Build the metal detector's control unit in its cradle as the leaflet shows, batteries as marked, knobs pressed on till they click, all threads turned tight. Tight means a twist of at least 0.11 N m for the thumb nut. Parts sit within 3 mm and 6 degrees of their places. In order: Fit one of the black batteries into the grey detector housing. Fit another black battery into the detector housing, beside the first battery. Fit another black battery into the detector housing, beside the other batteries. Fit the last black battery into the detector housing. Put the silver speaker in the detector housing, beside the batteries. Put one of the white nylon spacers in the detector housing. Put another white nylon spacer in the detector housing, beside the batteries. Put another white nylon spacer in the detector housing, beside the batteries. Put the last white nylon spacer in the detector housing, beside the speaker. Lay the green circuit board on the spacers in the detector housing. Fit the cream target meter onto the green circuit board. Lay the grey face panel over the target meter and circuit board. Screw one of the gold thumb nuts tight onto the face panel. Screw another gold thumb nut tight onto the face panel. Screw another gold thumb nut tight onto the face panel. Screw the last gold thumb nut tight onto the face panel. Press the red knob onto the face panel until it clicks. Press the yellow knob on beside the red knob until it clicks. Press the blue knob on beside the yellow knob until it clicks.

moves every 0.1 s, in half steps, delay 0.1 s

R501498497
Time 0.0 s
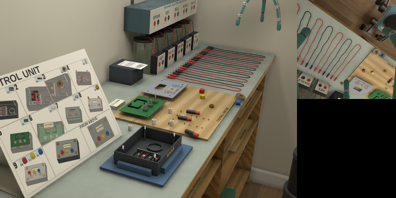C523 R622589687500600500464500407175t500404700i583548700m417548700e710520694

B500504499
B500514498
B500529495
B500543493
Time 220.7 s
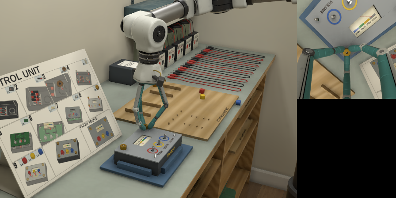C523 R503640534500600500402500521011t500489699i511505699m489508699e561550599

R502498499502662499500e504518500
R502498499502662499500t500515494i479491491m518485491
R504498498502662499500
R504498498500662500500
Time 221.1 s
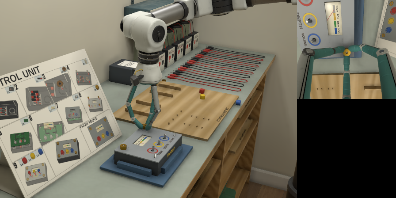C523 R503641534500600500455500589011t500489699i511505699m489507699e562553599

R504498498501660502500i479492491
R504498498501660502500
R505498497500660500500
R505498497500662500500
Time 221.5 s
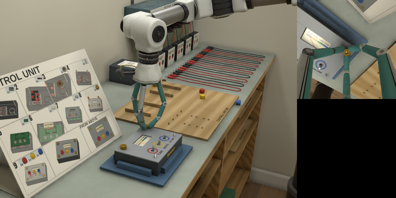C523 R503641534500600500542500591011t500489699i511505699m489507699e562555600

R505498497500662500500
R504496496500662500500
R504496496500660500500
R504498496500660500500i480493492m518485491
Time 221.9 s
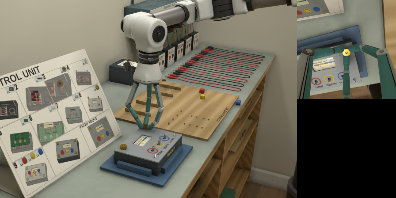C523 R503641535500600500597500524011t500489699i510505698m488506699e563557600

R504498494500660500500
R504496494500662500500
R504496494500662500500
R502496495500662500500
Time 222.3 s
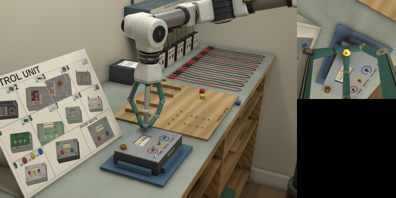C523 R503641535500600500580500440011t500489699i510505698m488506699e564560600

R502496495500662500500
R502496495500662500500
R502498495500662500500
R500498496500634500500
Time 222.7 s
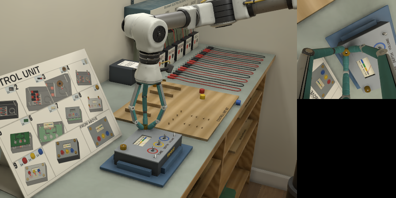C523 R504641534500600500503500400011t500489699i509506698m487505699e565563599

R501496497500586500500
Rt500516494i482491492
hold
hold
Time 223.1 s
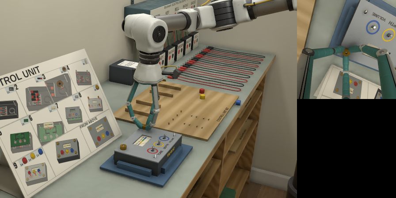C523 R504641534500600500447500415011t500489699i509506698m487506699e565566598

hold
R501496497500452500500t500512496i486493495m515489494
R501494497500402500500t500504498i495498498m505496498
R501494497500362500500t500499500i501500500m500501500
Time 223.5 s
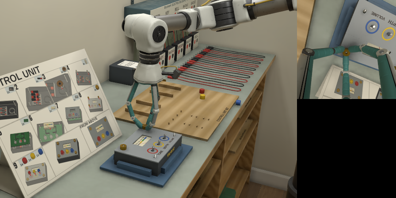C523 R504641534500600500450500414011t500489699i509506698m487505699e565565598

R501496497502346499500t500499500m501502500
R501496497502340499500t500499500i503500500m500502500
R501498497500338500500t500498500i503501500
R503498496500338500500t500497500i503502500m498502499
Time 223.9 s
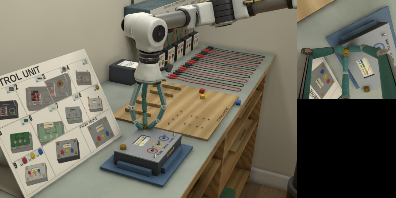C523 R503640534500600500527500404016t500486699i511506699m484506700e564562599

R501498497500340500500m499501499
R501498497500340500500t500499499
R501500497500340500500
R501498497500338500500
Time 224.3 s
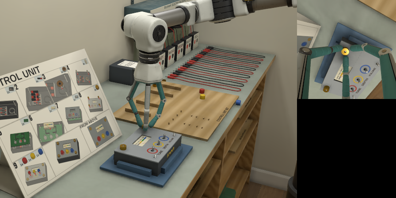C523 R503640534500600500592500460021t500483699i514508699m483508699e563558599

R501498497500338500500t500501500
R501498497500338500500
R502498499500338500500t500500501i501500500
R501498497500338500500
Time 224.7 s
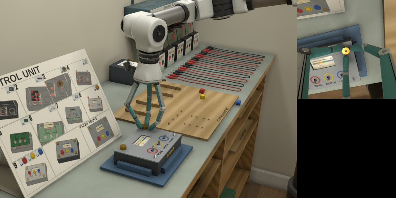C523 R503640534500600500588500547021t500483699i514508699m484508699e563556599

R502498499500340500500t500499500
R503500496500340500500t500499500i501501501m500501501
R501498497500340500500t500499500i501501501
R501498497500338500500i501501500
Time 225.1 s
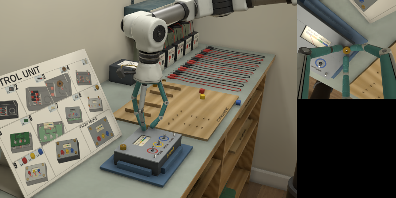C523 R503640534500600500508500600023t500482699i515509699m483508699e562553600

R501498497500338500500t500499500i501500500m500501500
R501498497500338500500
R501500497500338500500
R501500497500338500500
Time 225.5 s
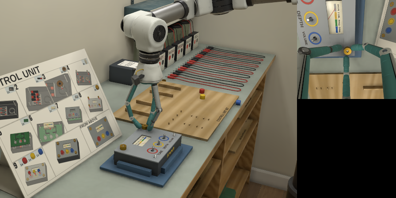C523 R503640534500600500435500576025t500481699i516509699m483509700e562551600

R501498497500340500500t500502500i498499500m503499500
R501498497500340500500t500504500i496498500m504498500
R501498497502348499500t500504500i496498500m504498500
R502498499502388499500t500504500i496498500m504497500
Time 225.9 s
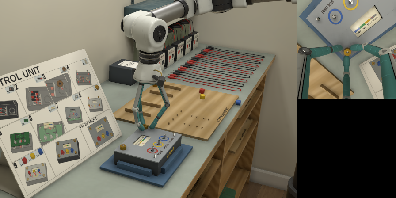C523 R503640534500600500400500497020t500483699i514508699m486508700e561550600

R501498497502436499500t500504500i499500500m501500500
Rt500504501
Rt500504500
Rt500501499i498498499m503499499
